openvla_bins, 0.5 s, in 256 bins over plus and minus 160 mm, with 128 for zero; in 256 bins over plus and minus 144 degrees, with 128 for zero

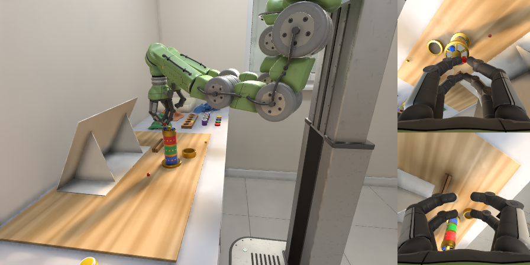R -133 -126 1115, 2 94 34, 95 -13 30, 22, tips 18 -19 130, 18 19 130, -18 19 130, -18 -19 131. L -149 -48 884, 2 94 35, -81 22 -54, 7, tips 19 12 147, 18 -11 147, -18 -7 146, -18 5 146. Base. Camera 1260, -2 -94 -34

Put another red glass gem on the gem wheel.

128 128 128 128 128 128 45 128 128 128 128 128 128 128 128 128 128 128 128 127 142 132 129 128 126 0 128 128 128 128 128 128 128 128 128 128 128 128 128 128 128
